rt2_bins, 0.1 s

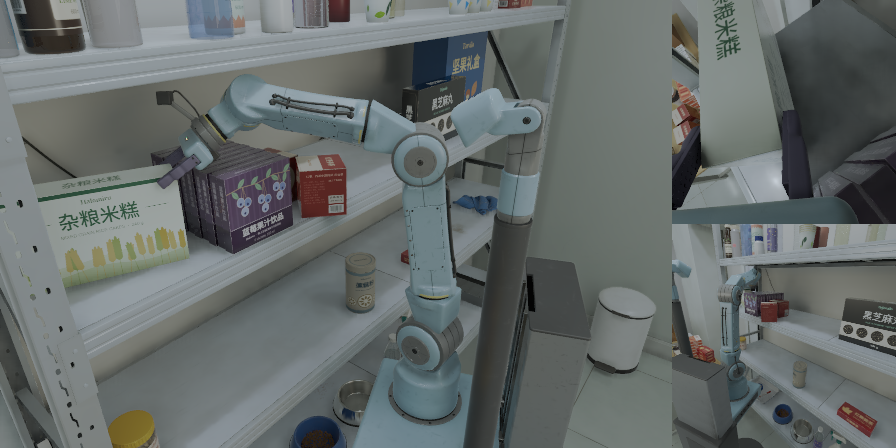R 540 166 586, 65 54 -53, 64 -77 1, 63. Base. Camera -17 860 869, 28 -86 -43, -95 -31 -2

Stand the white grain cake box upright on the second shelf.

0 121 135 128 128 128 117 35 128 128 128
